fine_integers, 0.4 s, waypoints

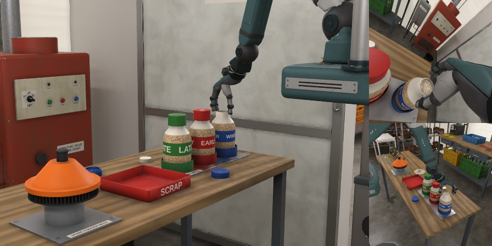R 554 -131 171, 0 0 -100, 96 -29 0, 77, tips 15 1 124, 21 92 125, 4 93 125. Camera -489 1267 430, 65 -74 -17, -75 -66 0
55443,-13059,17131,-25188,-18755,-29,7652,1503,95,12432,2124,9237,12516,402,9256,12550

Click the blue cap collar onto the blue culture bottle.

58873,-2963,21730,-23176,-21239,2,7643,1533,76,12361,2127,9234,12504,397,9250,12555
